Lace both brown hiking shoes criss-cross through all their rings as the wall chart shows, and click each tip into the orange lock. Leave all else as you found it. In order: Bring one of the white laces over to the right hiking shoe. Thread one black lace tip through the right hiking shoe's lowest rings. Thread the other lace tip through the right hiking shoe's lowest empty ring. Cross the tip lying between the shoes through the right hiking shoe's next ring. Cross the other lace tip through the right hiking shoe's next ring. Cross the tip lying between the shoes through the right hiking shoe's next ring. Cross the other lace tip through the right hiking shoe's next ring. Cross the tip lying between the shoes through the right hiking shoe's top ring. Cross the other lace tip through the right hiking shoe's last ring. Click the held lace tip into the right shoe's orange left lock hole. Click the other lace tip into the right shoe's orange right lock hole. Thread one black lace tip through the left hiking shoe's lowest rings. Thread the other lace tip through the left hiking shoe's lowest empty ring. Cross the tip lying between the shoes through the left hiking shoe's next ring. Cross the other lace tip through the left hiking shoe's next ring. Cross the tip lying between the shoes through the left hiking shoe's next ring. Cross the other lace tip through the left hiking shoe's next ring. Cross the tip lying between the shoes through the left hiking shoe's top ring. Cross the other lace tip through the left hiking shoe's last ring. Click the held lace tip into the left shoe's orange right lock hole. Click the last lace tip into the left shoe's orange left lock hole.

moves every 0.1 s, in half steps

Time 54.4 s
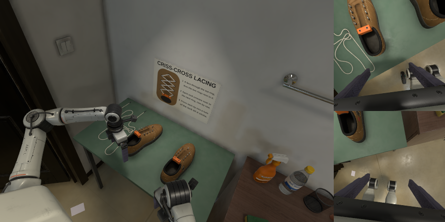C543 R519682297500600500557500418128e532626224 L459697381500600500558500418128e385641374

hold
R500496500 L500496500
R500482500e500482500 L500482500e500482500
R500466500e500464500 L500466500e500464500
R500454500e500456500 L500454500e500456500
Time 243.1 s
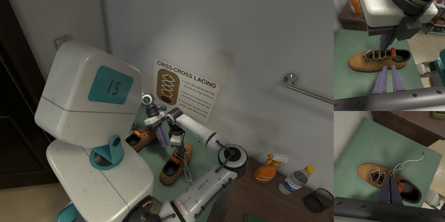C543 R540698381526596493474500403003e565618325 L519696391541573446448471420014e418632442

R493516503500502500500 L502502498
R491518502502506502500 L505506497
R488516499504512511500 L512512492
R486510499506516518500 L517518489
R487506501510522521500 L519520490
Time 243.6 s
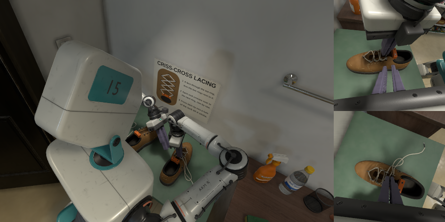C543 R537701381516599495464501407003e566621324 L522699389541573446448471420014e422632442

R485506501512526521500e522510472 L519520488
R485506501510528521500e520510474 L517518489
R487506501508524520500 L517516489
R492504500503516513500 L517512489
R498500500501506504500 L517508489
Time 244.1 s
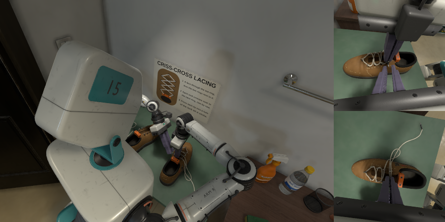C543 R534703382500600500446500416003e572624318 L526703386541573446448470420014e428634441

L514506493
R500500500 L510504494
L505502497
hold
hold
L500500500500500500485
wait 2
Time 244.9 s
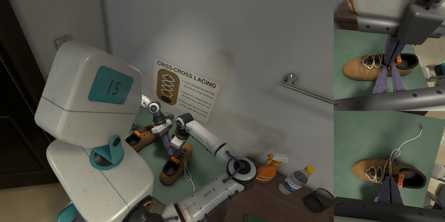C543 R534703382500600500446500416003e572624318 L528704385541573446448471420014e431634441

hold
hold
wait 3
R500500500500500500510
R500500500500500500505
L498500502
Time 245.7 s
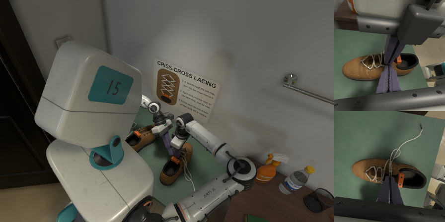C543 R534703382500600500446500416011e572624318 L528704385541573446448471420003e431634441

L493500503
R498500500500500500505 L481500510
L469500520
R500496500 L460496526
R502490498 L455488527
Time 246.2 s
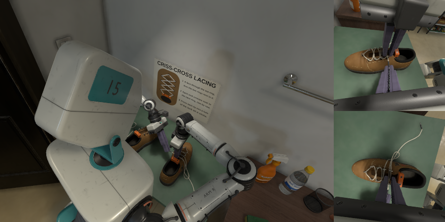C543 R534702382500600500446500416012e572624318 L521703390542573446448471420003e423635442

R510480492502500502500 L460468526
R522468484503500505500 L469440520500502498500
R540462476508500512500 L483410511500504490500
R557460463512500519500 L501382496500506482500
R567460455514500521500 L515364487502508474500
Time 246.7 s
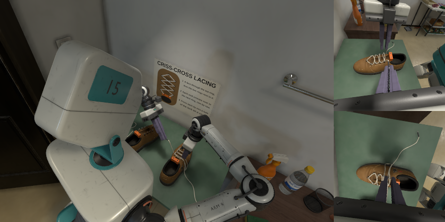C543 R543694376491599506446500416012e578624303 L515684393546570446444475421003e410630441

R567464457512500521500 L523356478503510470500
R554472467509500516500 L525354479501510466500
R533482479506500510500 L525356479501510466500
R515492489503500505500 L523368480502508472500e506468493
R505498497 L520390484502506480500
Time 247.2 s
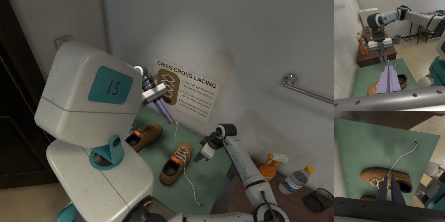C543 R555687368478597515446501416012e582628285 L522641387561556443433498426003e409622439

L515420489501502488500
L508452493
R500500500 L503478497498500498500
L500492498
hold
hold
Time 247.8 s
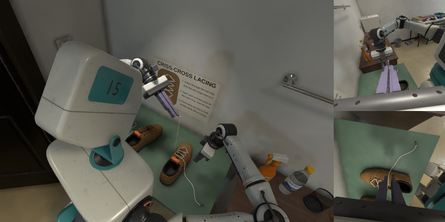C543 R555687368479597514446500416012e582628285 L524632386562553442432500427003e411618438

hold
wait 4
R491492504507502508514e500496490 L499514504
R479482512513506515500 L498534508502502500500
R463468521525512526500 L493560513502504502500
R449454528535516536500 L490584518501504504500
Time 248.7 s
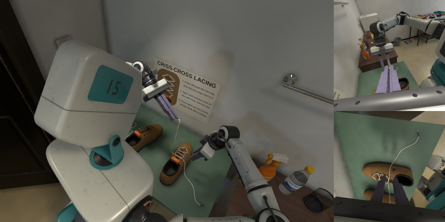C543 R550683371469592525442503419026e583629280 L523640387561554442431500428003e410621439

R440446532540518543500 L489598520503504503500
R435444535539518547500 L489600520505506503500
R439448536537516547500 L489594520503506505500
R443454537534512542500 L492584519503504505500
R447470537522508529500 L495558513
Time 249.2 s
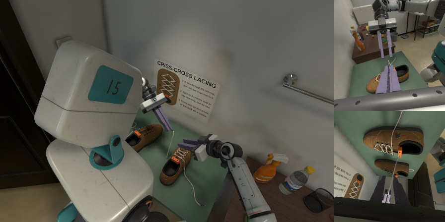C543 R534669380444558559429502430026e583639267 L520665393556557441428500431003e408632441

R455486537513504517500e503510523 L496532507502502500500
R459500538506500510500e505500534 L497512503e500502500
R466508535 Le498500500
R476506525
R484502515500502500474
